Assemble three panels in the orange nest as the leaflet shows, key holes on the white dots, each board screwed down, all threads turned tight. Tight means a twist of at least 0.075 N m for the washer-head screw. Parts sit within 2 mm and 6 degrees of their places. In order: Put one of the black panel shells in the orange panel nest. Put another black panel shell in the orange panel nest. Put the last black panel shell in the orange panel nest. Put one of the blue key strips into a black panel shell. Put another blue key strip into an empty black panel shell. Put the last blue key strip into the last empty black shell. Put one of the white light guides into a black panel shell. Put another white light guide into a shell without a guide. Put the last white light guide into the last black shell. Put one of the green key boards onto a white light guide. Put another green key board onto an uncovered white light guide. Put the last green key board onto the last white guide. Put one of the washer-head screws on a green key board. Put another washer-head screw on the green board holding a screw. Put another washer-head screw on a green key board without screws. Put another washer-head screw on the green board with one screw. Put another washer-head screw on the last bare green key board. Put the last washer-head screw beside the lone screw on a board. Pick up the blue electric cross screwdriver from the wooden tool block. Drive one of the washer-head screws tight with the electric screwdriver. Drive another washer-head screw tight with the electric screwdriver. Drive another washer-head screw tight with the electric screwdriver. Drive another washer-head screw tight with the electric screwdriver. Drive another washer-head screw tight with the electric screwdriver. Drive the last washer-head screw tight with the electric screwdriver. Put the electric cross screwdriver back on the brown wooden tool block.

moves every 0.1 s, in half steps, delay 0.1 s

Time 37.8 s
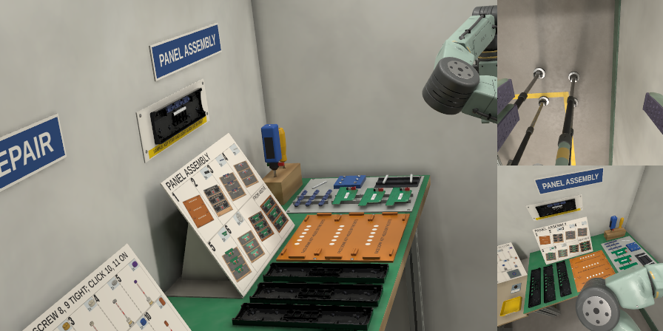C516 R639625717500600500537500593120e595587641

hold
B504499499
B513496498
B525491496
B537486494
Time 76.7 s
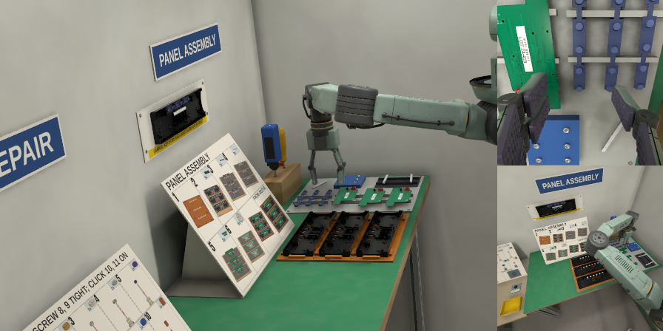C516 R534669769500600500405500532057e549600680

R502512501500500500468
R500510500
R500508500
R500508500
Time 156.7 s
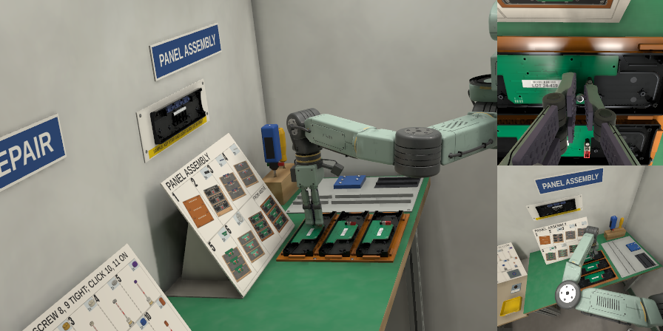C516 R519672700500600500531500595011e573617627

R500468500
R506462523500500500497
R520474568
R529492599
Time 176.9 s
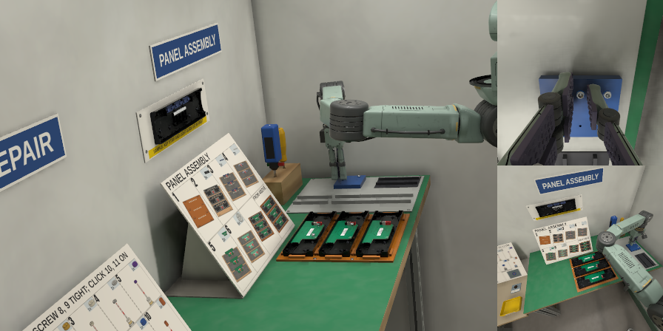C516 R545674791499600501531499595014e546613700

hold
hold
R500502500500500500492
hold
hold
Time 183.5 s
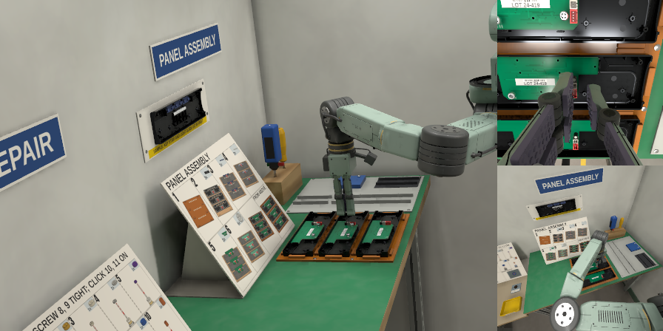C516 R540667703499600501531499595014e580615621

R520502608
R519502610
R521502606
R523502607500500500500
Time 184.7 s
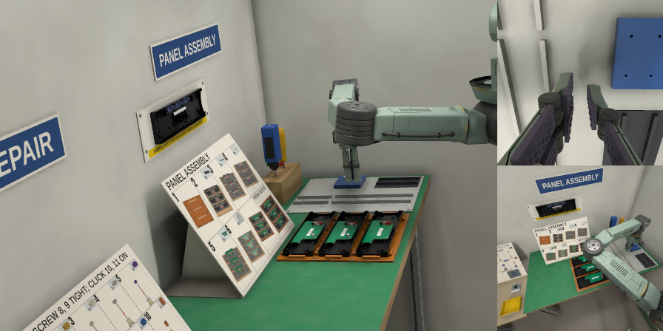C516 R553668772500600499531501595014e547609683

R521500602
R519502596
R513502573
R507502548
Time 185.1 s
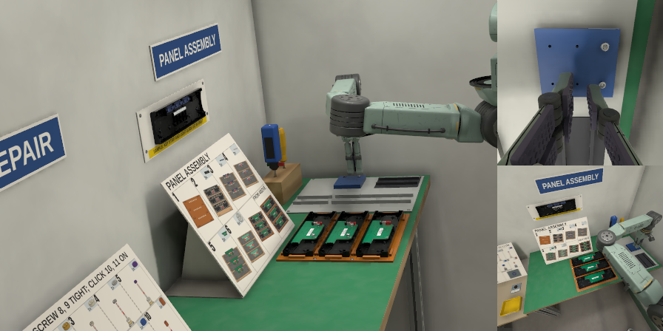C516 R557669792500600499531501595014e547609703

R503500521
hold
hold
R500500500
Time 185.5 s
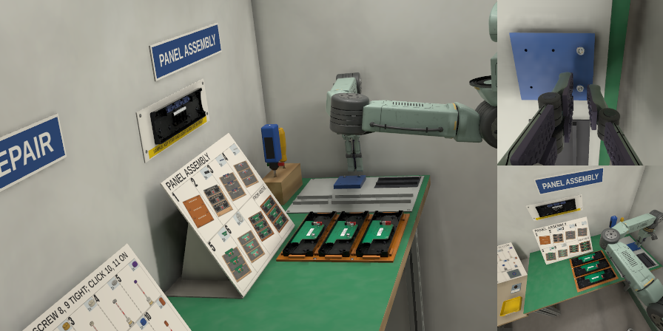C516 R558669795499600500531500595014e547609705

hold
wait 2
R500512500
R500524500
R500528500
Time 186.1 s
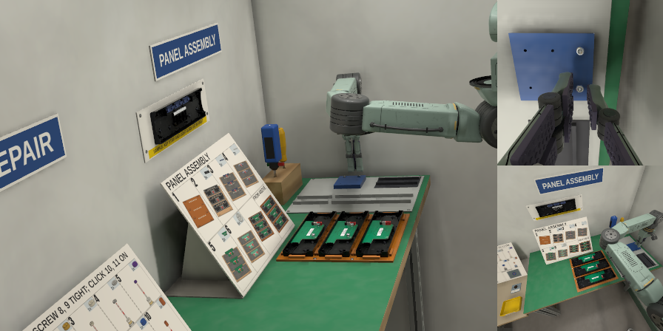C516 R558670795499600500531500595014e547610705

R500524500
R500512500
R500504500
hold
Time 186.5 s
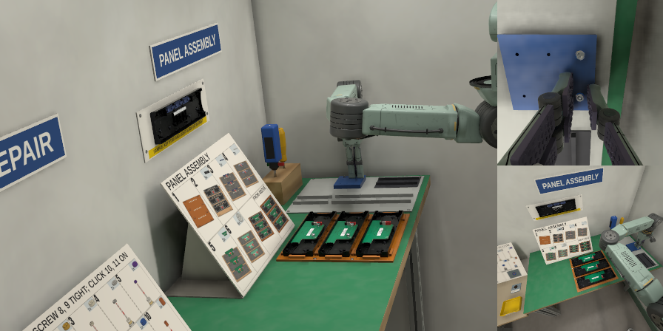C516 R558674795499600500531500595014e547612705

hold
R500502500500500500492
hold
hold
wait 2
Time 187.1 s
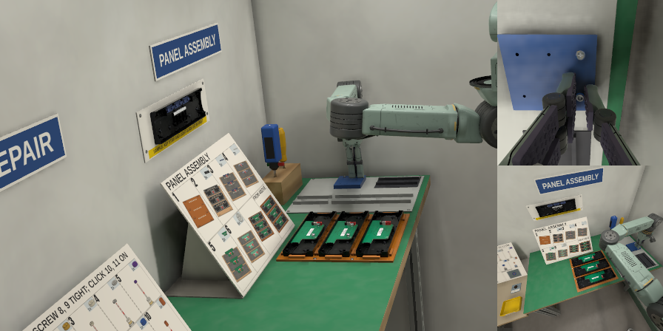C516 R558674795499600500531500595008e547612705

R500500500500500500497
hold
hold
R500496500
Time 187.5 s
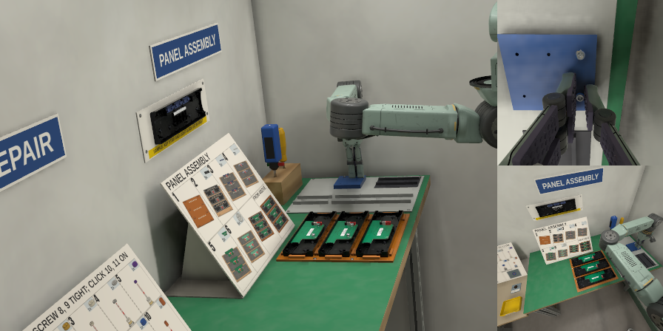C516 R558674795499600500531500595008e547612705

R500492500
R500482500
R500470500
R499468475
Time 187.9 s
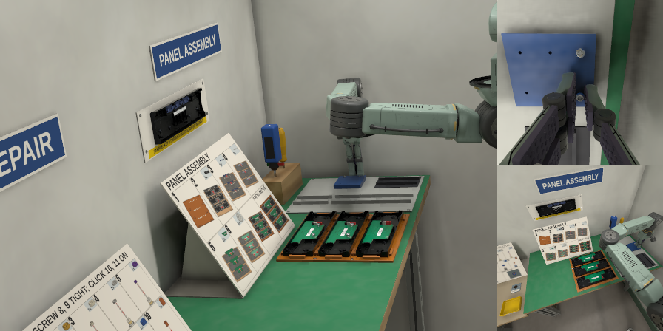C516 R558671795499600500531500595008e547610705

R500474431
R500484395
R503492385
R502498387e506506389
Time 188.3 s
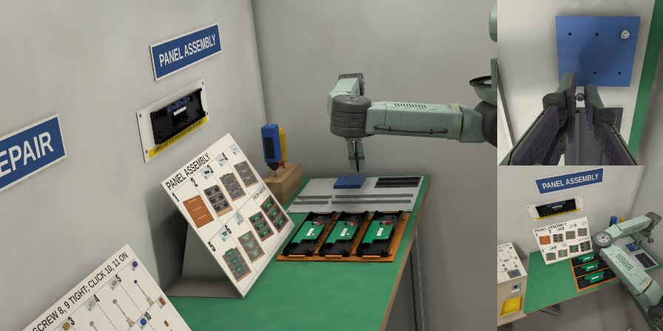C516 R558667779499600501531500595008e546608693

R502500387
R503500385
R504498384
R502498383
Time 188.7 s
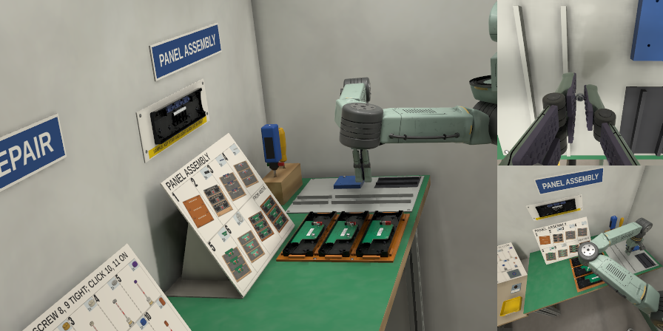C516 R559666752499600501531500595008e551609661

R501500385
R503500385
R502498387
R502498383
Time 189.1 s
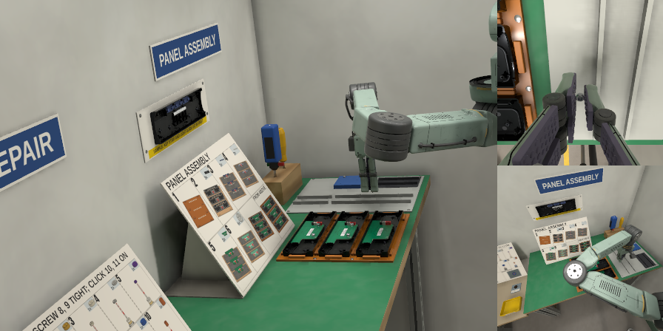C516 R560666727499600501531500595008e564611637

R501500385
R502500387
R502498387
R501500389
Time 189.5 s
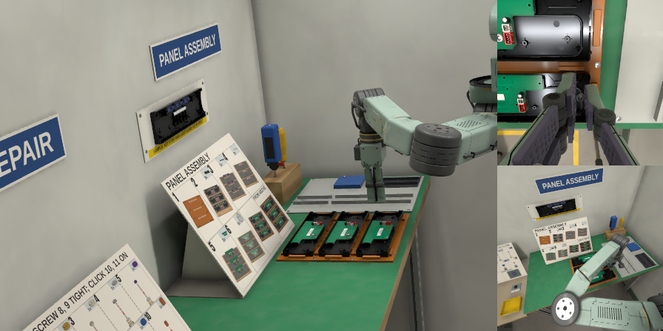C516 R560666703499600501531499595008e586616616

R501506394
R501516420e587496460
R502530456e552480481
R500530487
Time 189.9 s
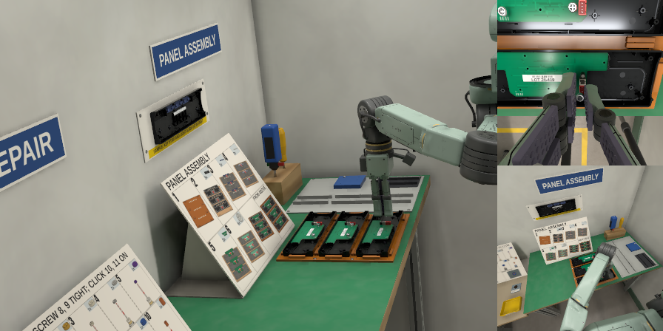C516 R561669686500600501532499595008e605617607

R499516497
R500504500
hold
hold
hold
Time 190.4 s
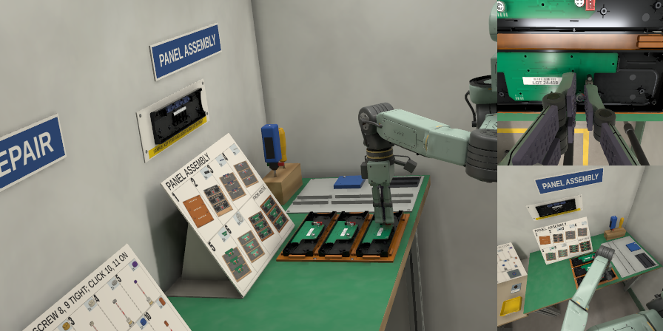C516 R561671686500600500532500595008e605617607

R500502500499500502500
R500504500500500504500
R500504500
hold
hold
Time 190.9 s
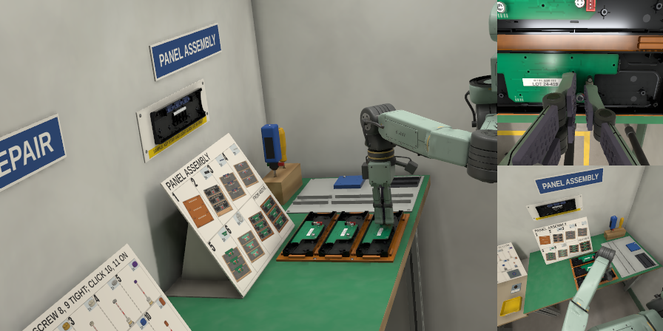C516 R561672686498600500532501595008e606618607

R500500500500500500505
hold
hold
hold
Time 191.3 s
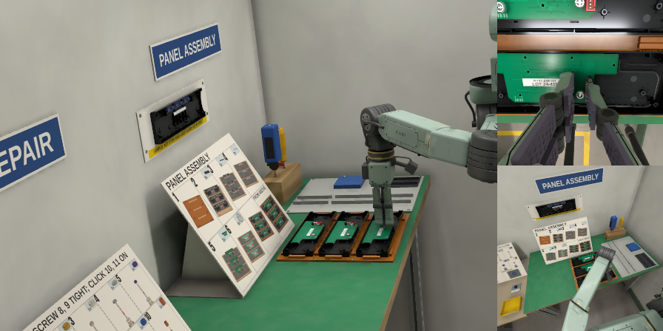C516 R561672686498600500532501595013e606618607

R500496500
R500480500500500500497
R500464500
R500472504
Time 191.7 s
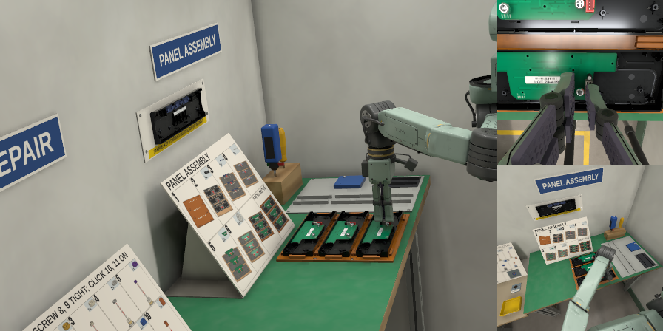C516 R561668686497600500531501595010e606616607

R498488517
R493496550
R490496584
R487498607
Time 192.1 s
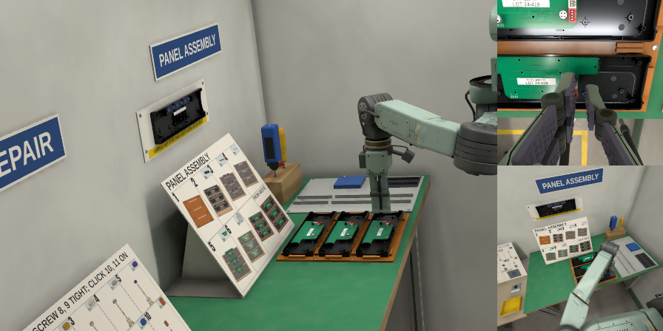C516 R560666696498600500531501595010e594612612

R487500612
R488502615
R488504615
R487504612503500499500
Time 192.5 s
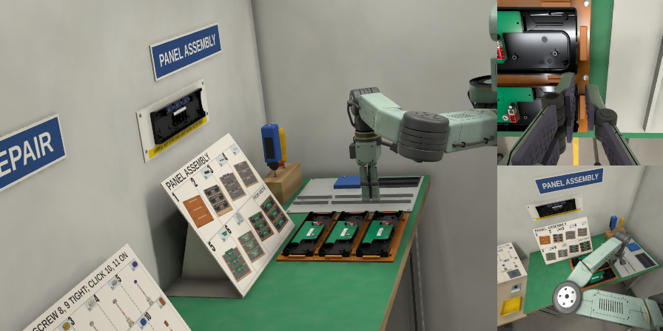C516 R557666717498600499531501595010e576608626

R487504612
R486502614
R485504611500500500500
R486504614
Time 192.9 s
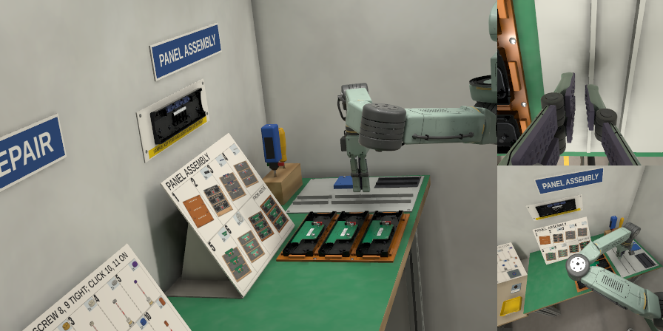C516 R554667744499600500531501595010e555606654

R487504612
R488502610
R486504614503500499500
R486504615
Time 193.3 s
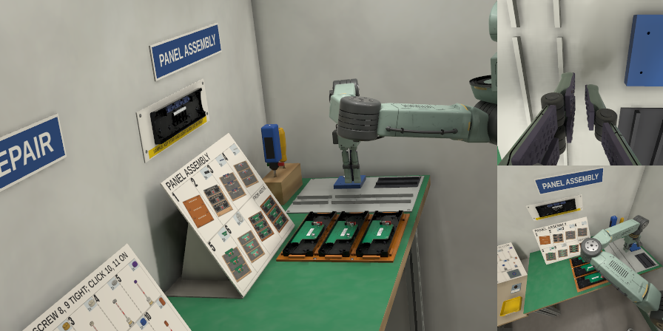C516 R551668769500600500531501595010e548606679

R486504609
R487502607
R486504600
R489504577
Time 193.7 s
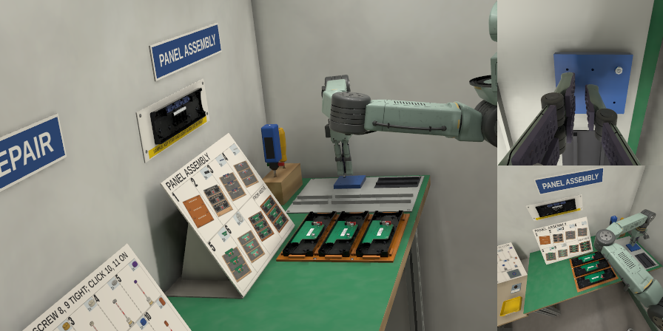C516 R548668792500600500531500595010e547607702

R492502552
R495500524
R496500507500500500500
R498500499
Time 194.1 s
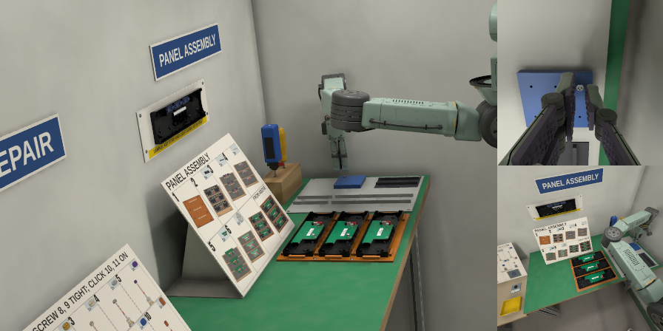C516 R547668799500600500531500595010e548608708

hold
hold
hold
R500514500502500501504
R500526500
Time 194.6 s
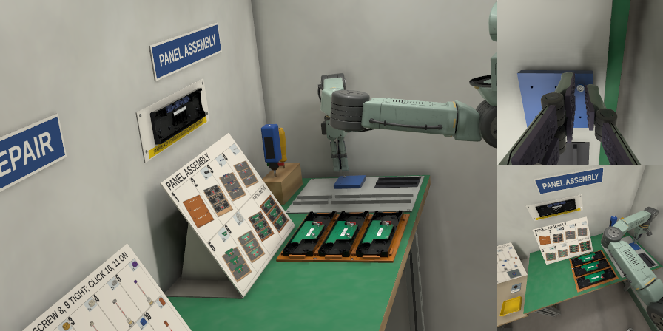C516 R547669799500600500532500595010e548608708

R500528500
R500524500
R500514500
hold
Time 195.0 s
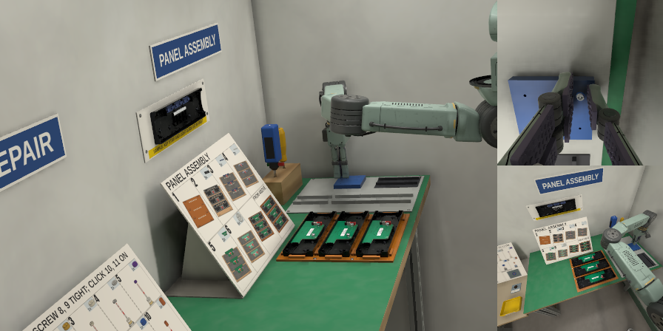C516 R547674799500600500532500595014e547611708

hold
R500502500501500498492
hold
hold
hold
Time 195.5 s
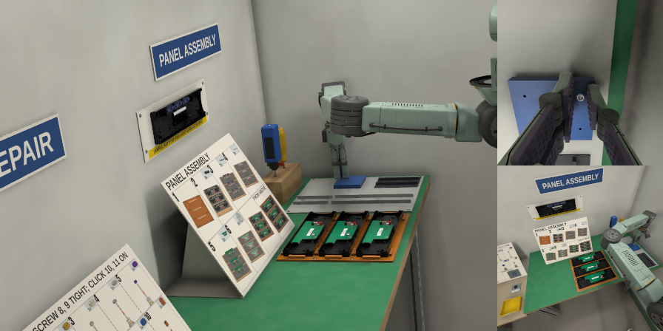C516 R547674799500600501532499595009e547611708

hold
hold
R500500500502500501497
hold
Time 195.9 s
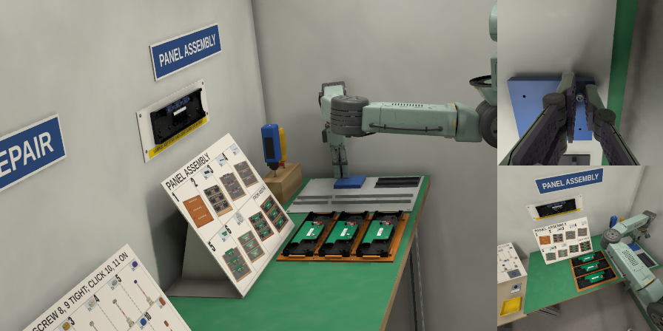C516 R547674799500600501532499595008e547611708

R499498502
R499492502
R500482500
R500470500
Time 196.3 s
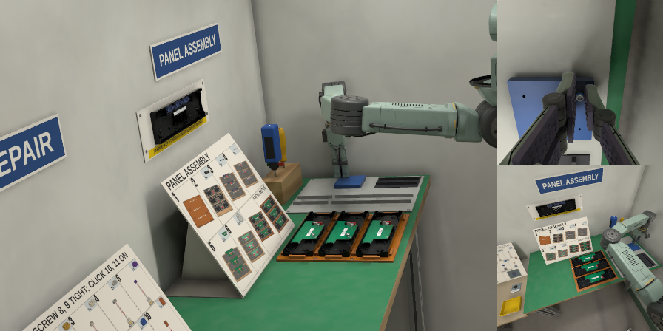C516 R547673799500600501532499595008e547610707

R501468476
R503476435
R506486402
R507492390498500499500
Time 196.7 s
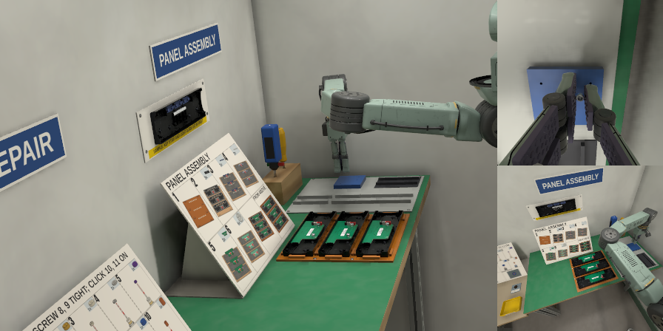C516 R548667790499600502531499595008e547607696

R507498385
R506500387
R506500389
R507500390
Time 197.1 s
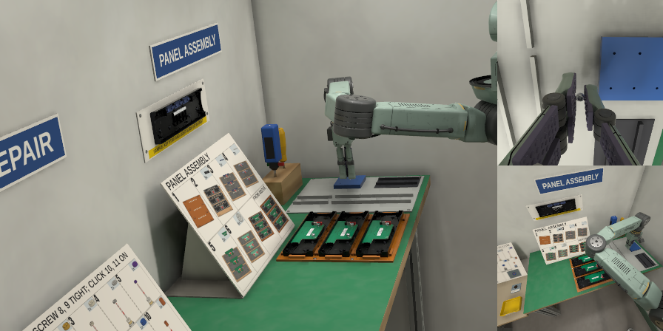C516 R549667766499600501531499595008e549606671

R507500390
R508500388
R508500388
R508498388
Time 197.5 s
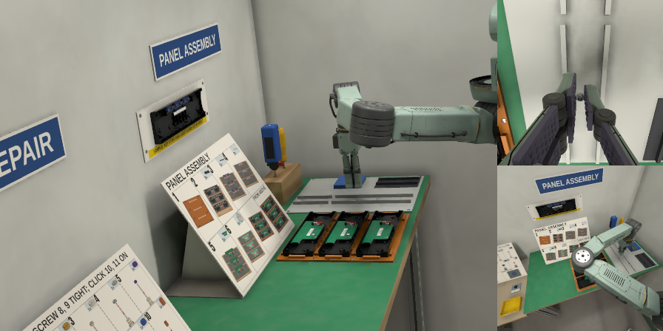C516 R551667742499600501531499595008e558606648

R506498387
R506500387
R506500387
R506500392
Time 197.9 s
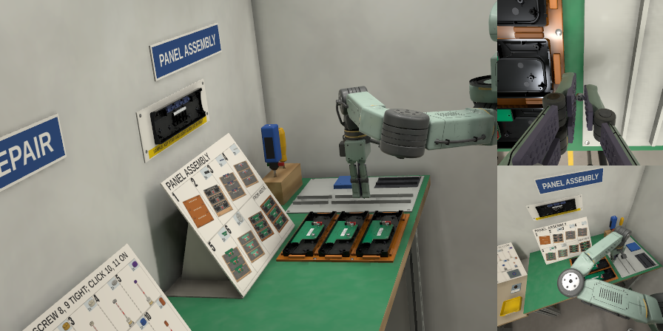C516 R553666718500600501531499595008e574609626

R506498389
R506498387
R506500387
R507500390497500501500
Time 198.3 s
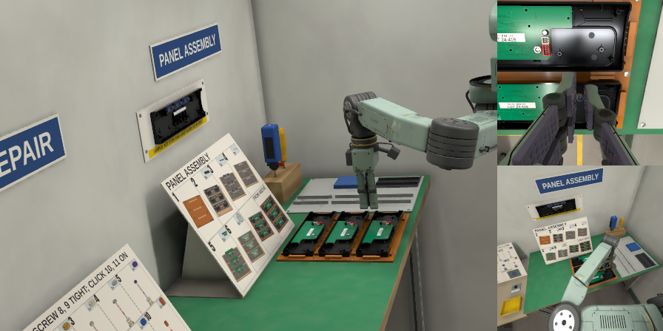C516 R555666694500600501532499595008e597613611

R507502394
R505506400
R504516424
R502530459
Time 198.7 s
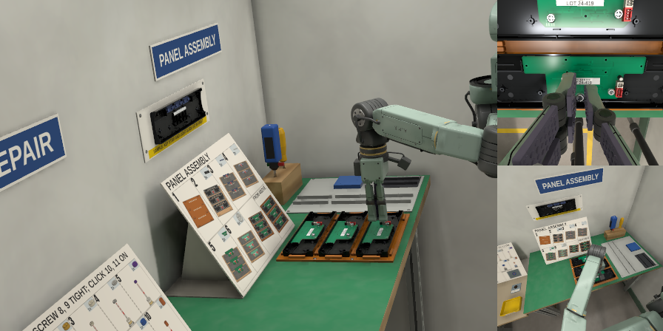C516 R556667672499600501531499595008e617618603

R501530489498500499500
R498516499
R499504502
hold
